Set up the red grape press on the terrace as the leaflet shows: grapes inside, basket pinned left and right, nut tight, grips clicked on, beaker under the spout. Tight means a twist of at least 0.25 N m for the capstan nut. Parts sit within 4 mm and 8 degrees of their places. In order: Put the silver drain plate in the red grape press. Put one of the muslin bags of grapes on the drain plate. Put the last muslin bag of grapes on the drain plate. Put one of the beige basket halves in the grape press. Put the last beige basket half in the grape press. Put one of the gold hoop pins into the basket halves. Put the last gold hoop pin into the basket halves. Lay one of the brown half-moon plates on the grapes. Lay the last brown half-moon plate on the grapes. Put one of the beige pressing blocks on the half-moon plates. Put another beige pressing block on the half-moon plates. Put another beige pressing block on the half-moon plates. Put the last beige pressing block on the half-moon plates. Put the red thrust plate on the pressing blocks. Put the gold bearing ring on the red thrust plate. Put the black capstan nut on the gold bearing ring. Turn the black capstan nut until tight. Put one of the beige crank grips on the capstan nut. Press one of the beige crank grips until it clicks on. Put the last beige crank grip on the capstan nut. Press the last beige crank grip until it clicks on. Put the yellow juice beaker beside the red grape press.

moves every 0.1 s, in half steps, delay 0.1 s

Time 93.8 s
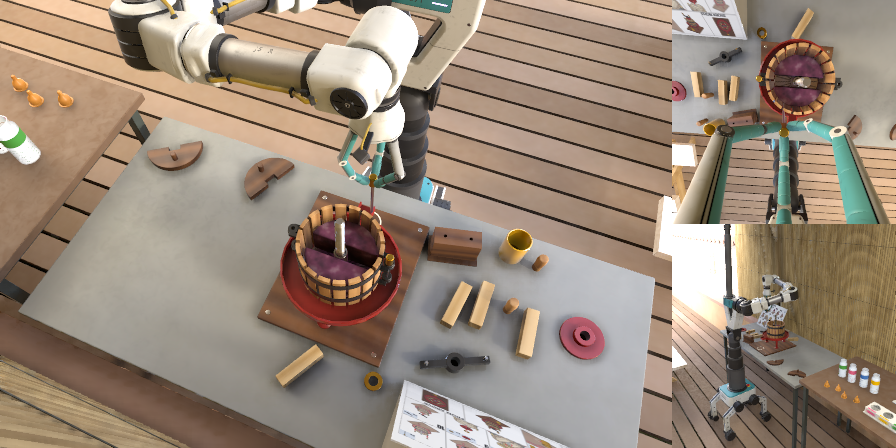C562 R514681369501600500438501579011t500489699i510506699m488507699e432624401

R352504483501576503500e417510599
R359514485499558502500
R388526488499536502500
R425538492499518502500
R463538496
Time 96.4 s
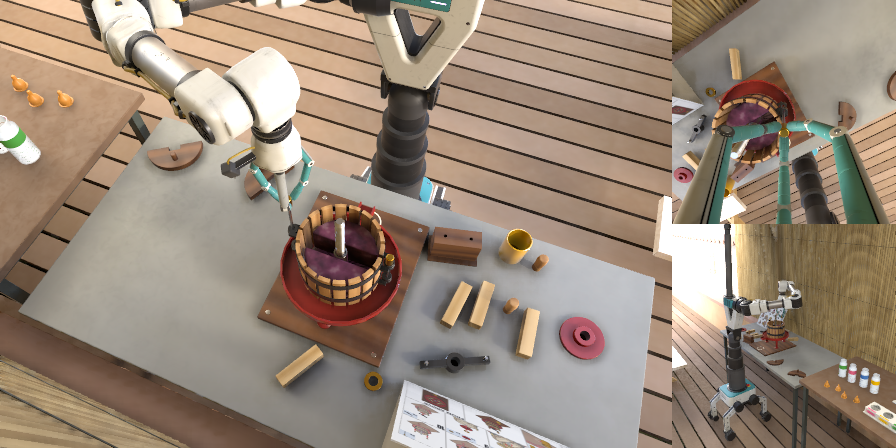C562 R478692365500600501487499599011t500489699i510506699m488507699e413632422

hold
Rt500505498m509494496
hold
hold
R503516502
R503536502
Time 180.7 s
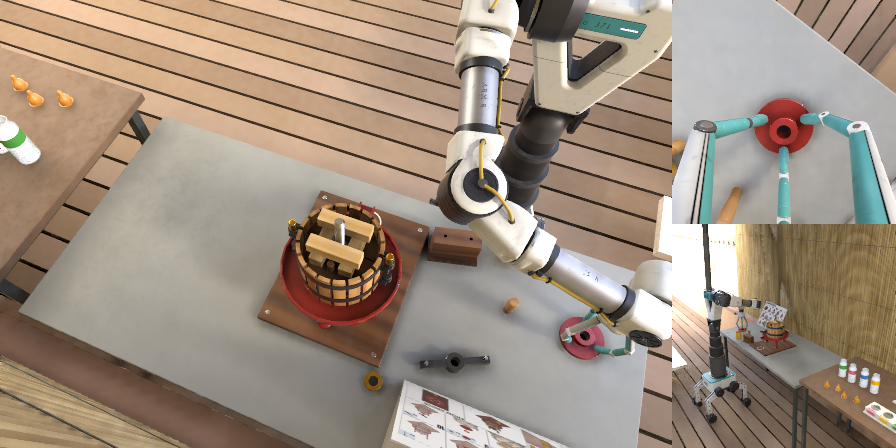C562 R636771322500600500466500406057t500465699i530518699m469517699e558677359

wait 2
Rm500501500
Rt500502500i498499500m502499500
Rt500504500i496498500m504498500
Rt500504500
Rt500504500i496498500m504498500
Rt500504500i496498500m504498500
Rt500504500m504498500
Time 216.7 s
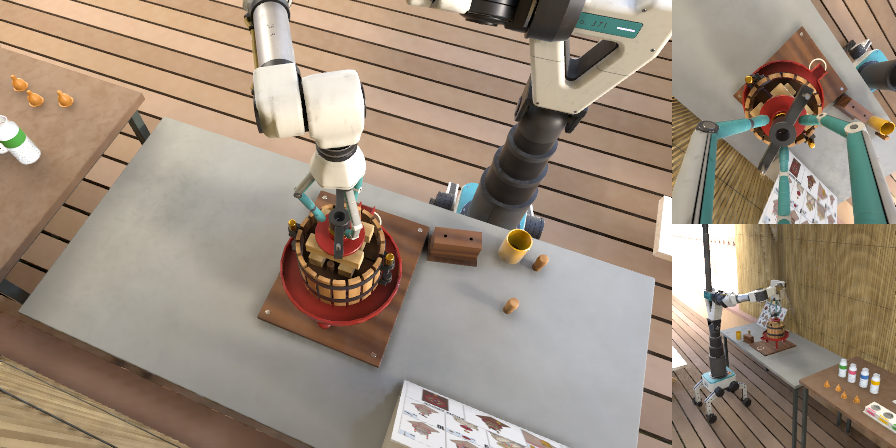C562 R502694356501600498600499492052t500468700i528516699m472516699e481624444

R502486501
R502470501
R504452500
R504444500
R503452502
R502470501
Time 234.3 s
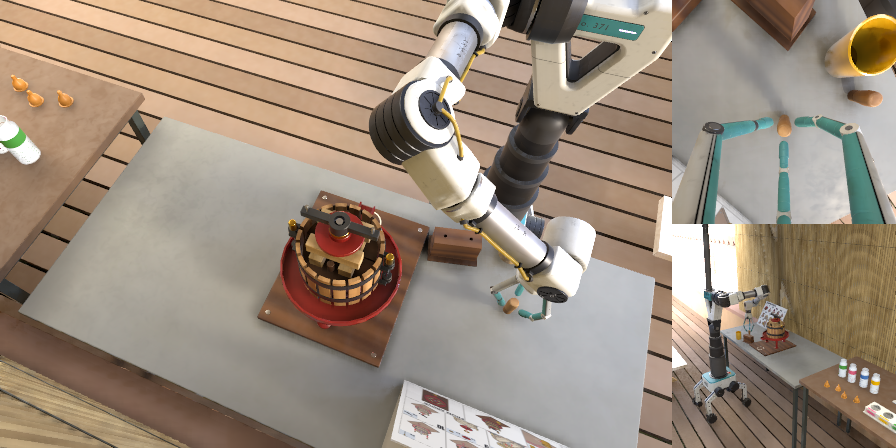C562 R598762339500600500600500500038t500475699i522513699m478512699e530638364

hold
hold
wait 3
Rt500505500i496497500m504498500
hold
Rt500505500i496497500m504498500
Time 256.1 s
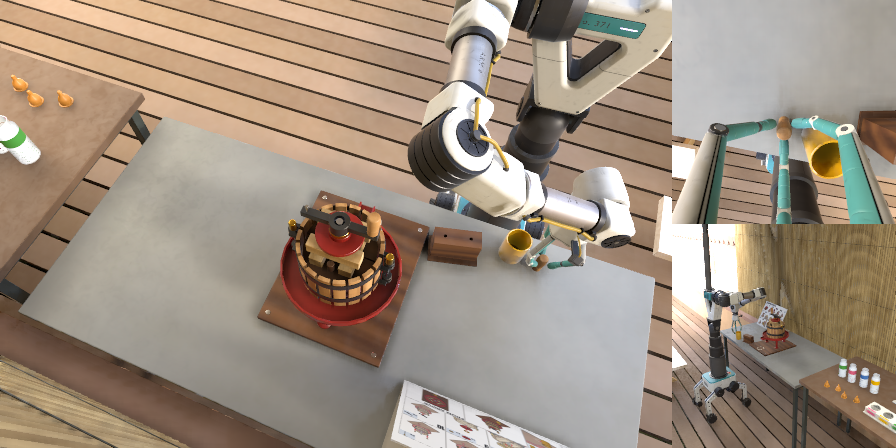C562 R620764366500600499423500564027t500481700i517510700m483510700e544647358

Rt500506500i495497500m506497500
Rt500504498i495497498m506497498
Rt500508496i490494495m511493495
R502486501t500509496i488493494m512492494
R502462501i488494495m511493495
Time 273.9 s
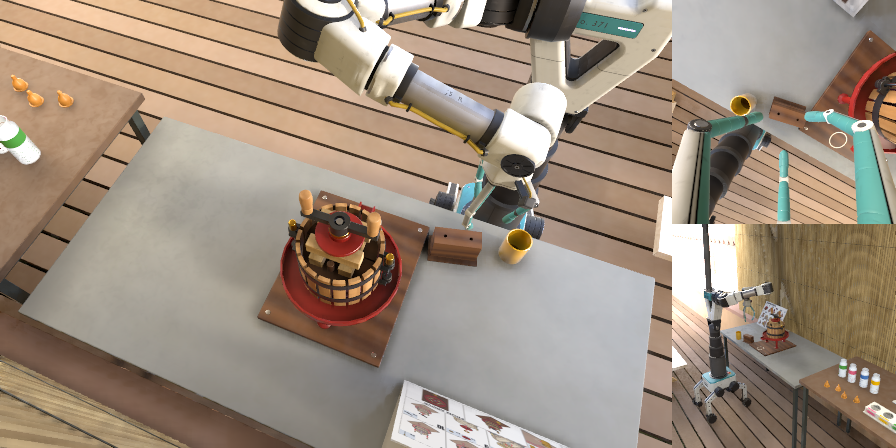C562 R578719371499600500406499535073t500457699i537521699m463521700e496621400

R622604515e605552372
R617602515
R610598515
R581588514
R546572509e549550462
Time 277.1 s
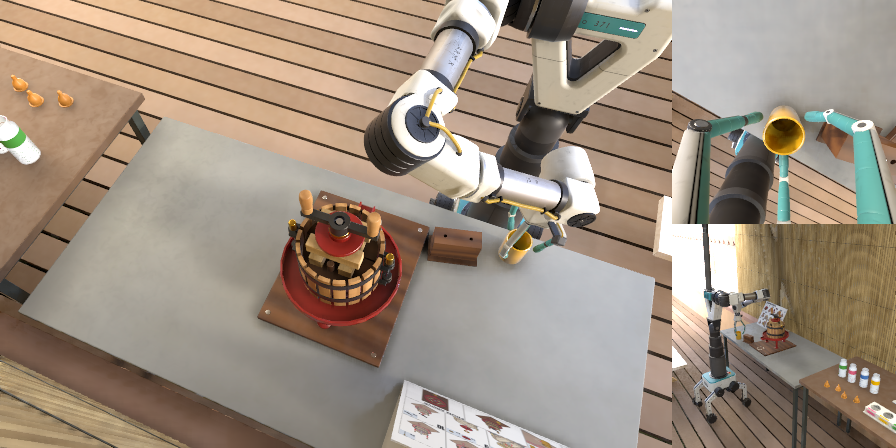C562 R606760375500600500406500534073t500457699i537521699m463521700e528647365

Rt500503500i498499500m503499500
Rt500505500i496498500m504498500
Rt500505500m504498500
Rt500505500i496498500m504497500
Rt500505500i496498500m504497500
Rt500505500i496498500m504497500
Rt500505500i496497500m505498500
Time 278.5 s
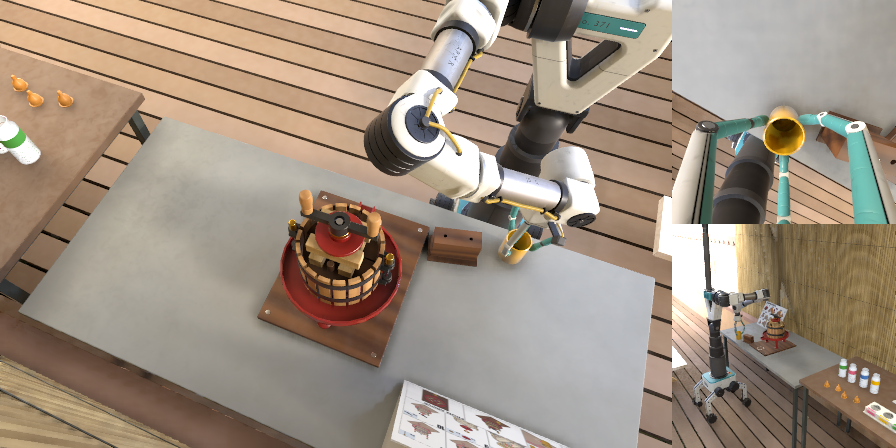C562 R606760375500600500406500534053t500468699i528516699m471517700e528647365

R498446503
R479412511500498500500e463434527
R458388519500494500500e436414548
R442384523500486500500e421410565
R432396527502478501500
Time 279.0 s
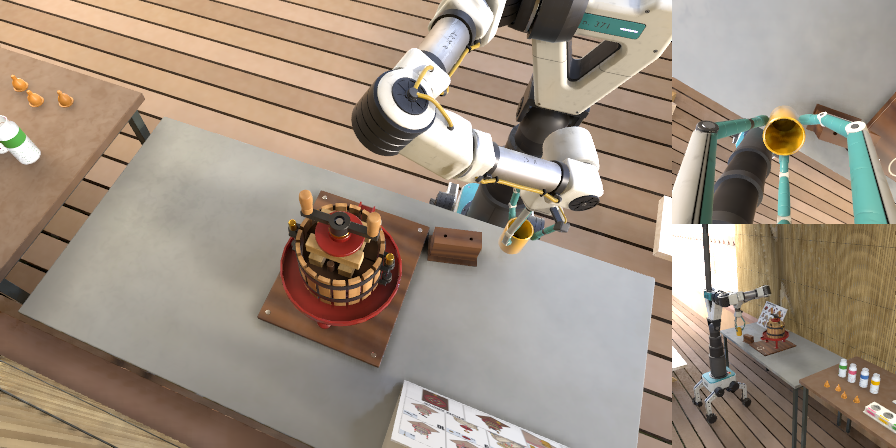C562 R601745376500600500405500533053t500468699i529516699m471517700e523638368

R420428531502462501500
R406460537502446501500
R384486545502428501500e384488631
R367498551500414500500e377496666
R357502556500406500500e378506699
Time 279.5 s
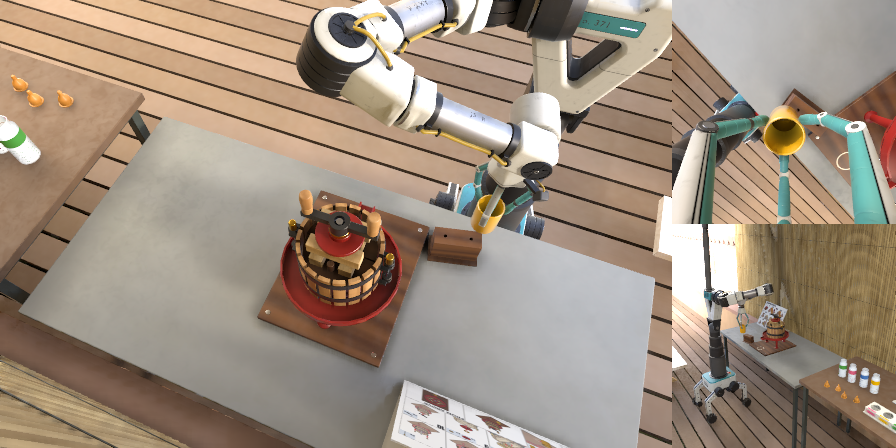C562 R581734384500600500400500498053t500468699i529516699m471517700e503627388

R354506557499402502500e389520723
R355512558501402503500e408538739
R359524555501404503500e433562747
R365536554501408503500e460598749
R369546552501412503500e492614742
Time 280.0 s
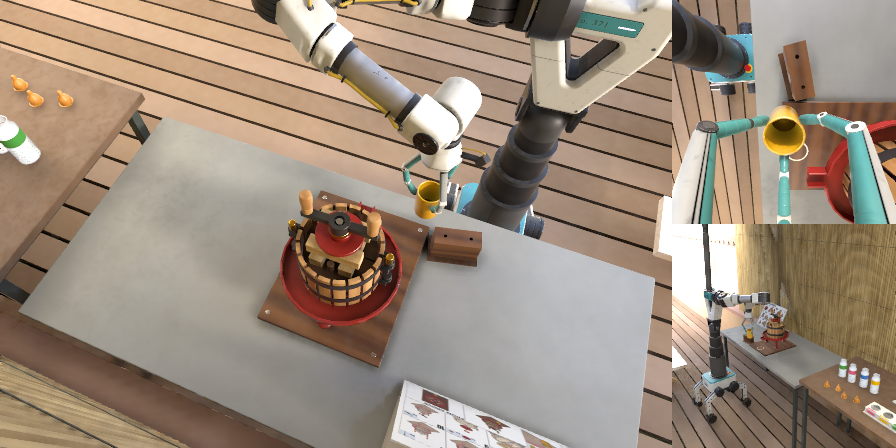C562 R550737395501600499425500434053t500468699i529516699m471517700e480632435

R374554550501428503500e516606717
R378558548501444503500e531578682
R407558538501466503500e528544620
R441558525
R472540511
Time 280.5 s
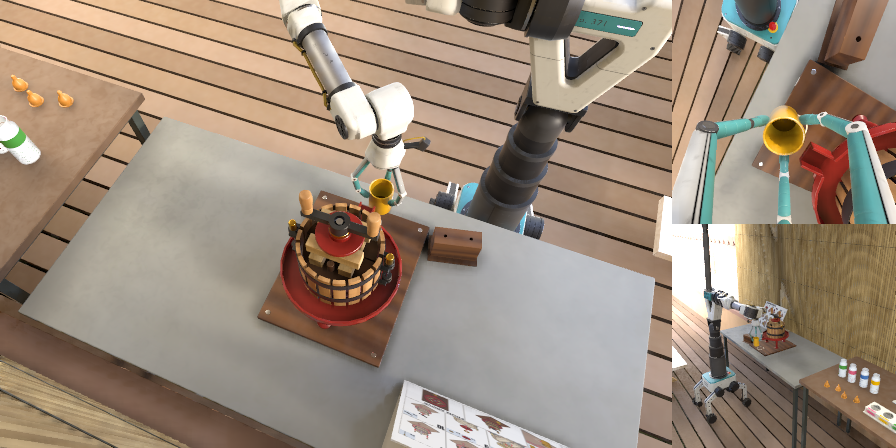C562 R525749404501600500460500408053t500468699i529516699m471517700e482651477

R491520504501498503500
R499504502
Ri489495498m512494497
hold
hold
hold
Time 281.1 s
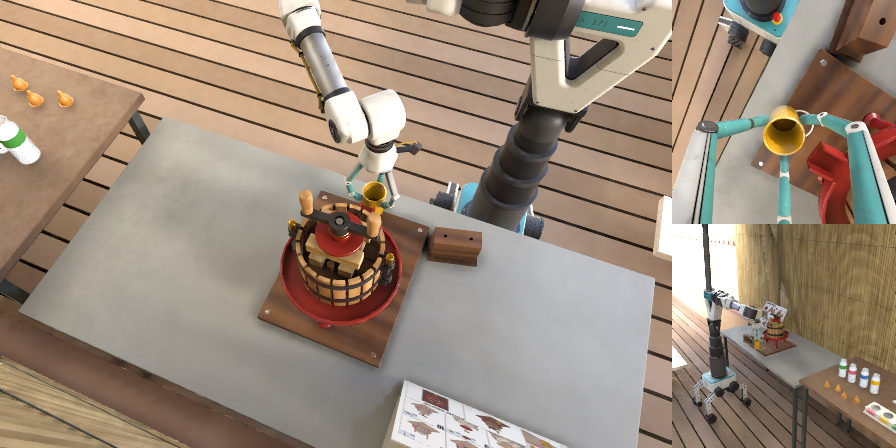C562 R523753405500600500462500408053t500468699i529516699m471518700e482651479

R498502487
R494508475
R488508465
R488506462
R489506468499500502500
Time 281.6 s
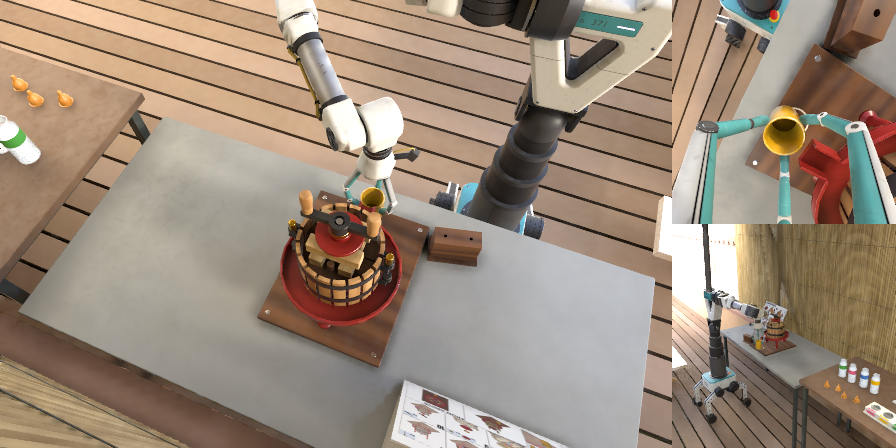C562 R521755401500600500461500408053t500468699i529516699m471518699e481650474

R492508474
R498506485
hold
hold
hold
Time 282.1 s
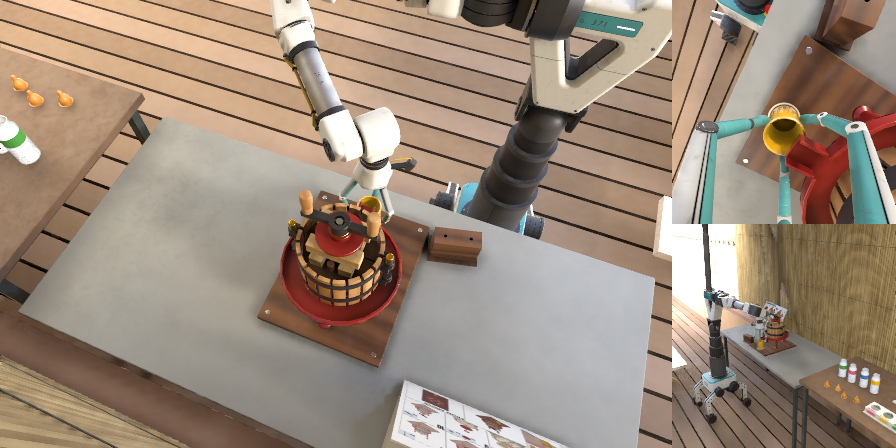C562 R519756397500600500461500408053t500468699i529516699m471518699e480649468

hold
hold
Ri488496498
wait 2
R502498501t500504500i494497499m506496499
Rt500499500i500499500m501500500
Ri501500500m499501500
Rt500499500i501501500m499501500
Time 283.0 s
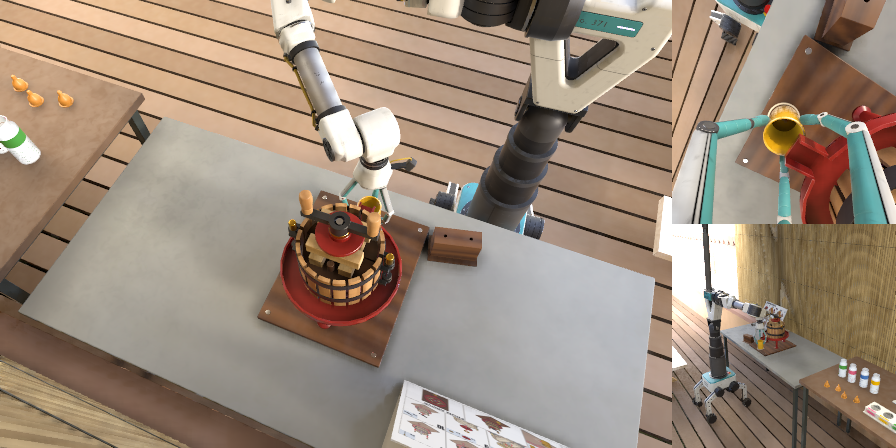C562 R519756397500600500462500408055t500467699i529517699m470518700e480649469

Rt500498500i502501500m498501500
Rt500497500i502502500m498501500
Rt500492500i506504500m494503500
hold
Ri504502500
Rm499500500
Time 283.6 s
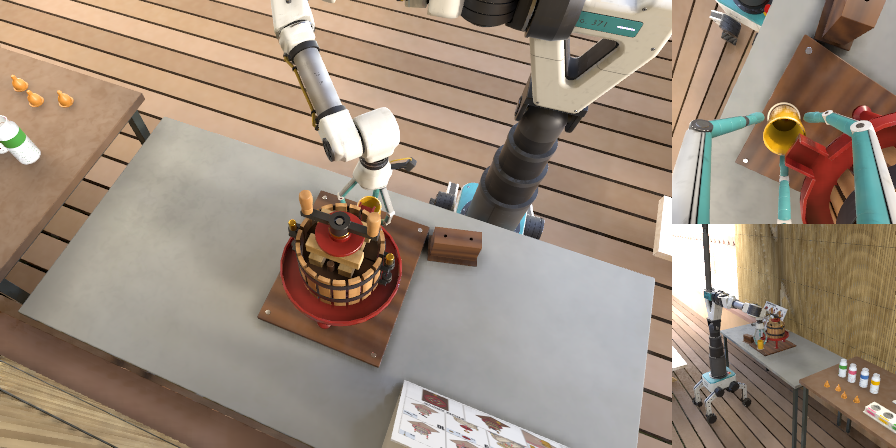C562 R519756397500600500461500408071t500458699i536521699m464522700e480649469

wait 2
R503476499t500494500i505503500m495502500
R503450502t500489500i510505500m490505500
R508414514t500487500i511506500m489507500
R513388529
R521370543
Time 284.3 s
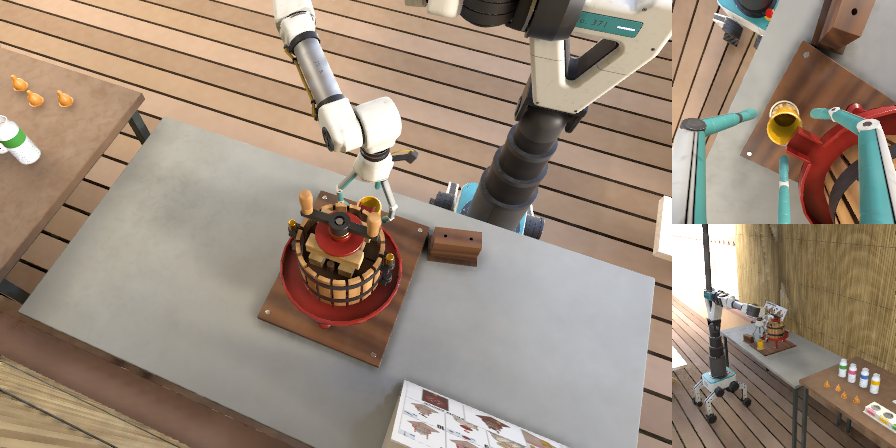C562 R520747398500600500461499408096t500445699i547527700m453527700e481649472

R525364555
R527362560501500498500m499500500
R527364563e531526572
R527366563e526526553
R527374560e521520536
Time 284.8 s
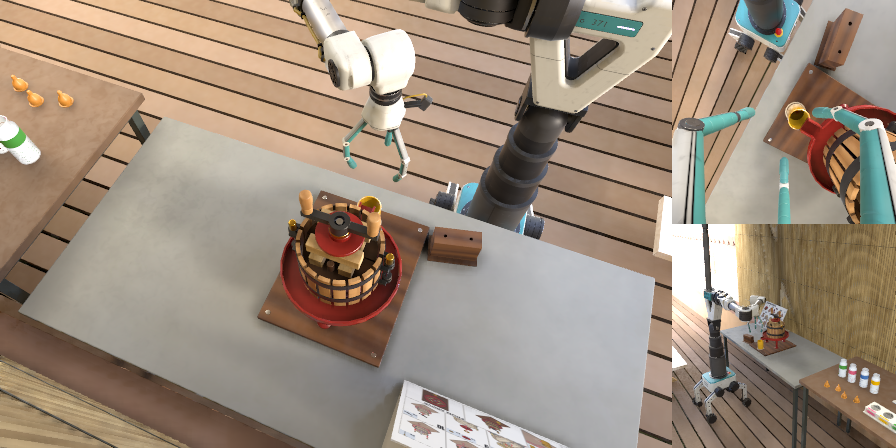C562 R524719409500600499461499408099t500444699i548528699m451528700e486652489

R522398548e513514522
R518424536
R511456521
hold
hold
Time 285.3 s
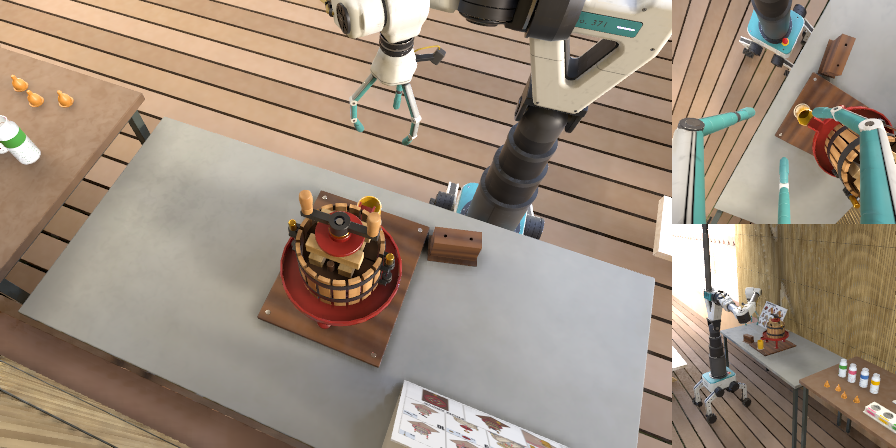C562 R528702418500600499462499408099t500444699i548528699m451528700e488655493

hold
hold
hold
hold
hold
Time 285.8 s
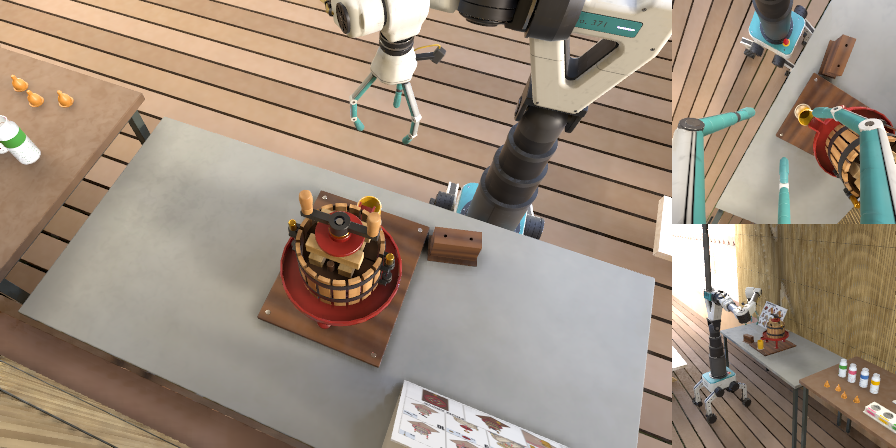C562 R528701418500600500462500408099t500444699i548528699m451528700e488655492

hold
hold
hold
hold
hold
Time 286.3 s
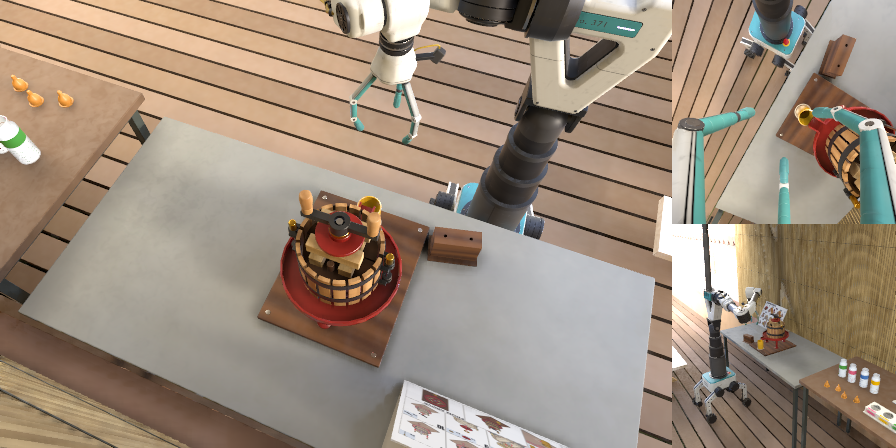C562 R527701418500600500462500408099t500444699i548528699m451528700e488655492

done
